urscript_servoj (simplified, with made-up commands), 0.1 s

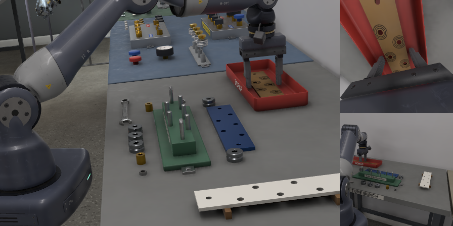R joints -36 62 33 0 85 -69, 579 378 20, 0 1 -100, -97 -25 0, 68. Torso joints 399. Base. Camera 620 -1034 454, -19 92 -34, 98 17 -9
servoj([-0.6275, 1.0809, 0.5709, 0.0048, 1.4838, -1.1966])
rq_move(98)
set_torso([0.399])
set_base([0.000, 0.000, 0.0000])

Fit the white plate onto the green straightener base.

servoj([-0.6271, 1.0664, 0.5285, 0.0048, 1.5407, -1.1968])
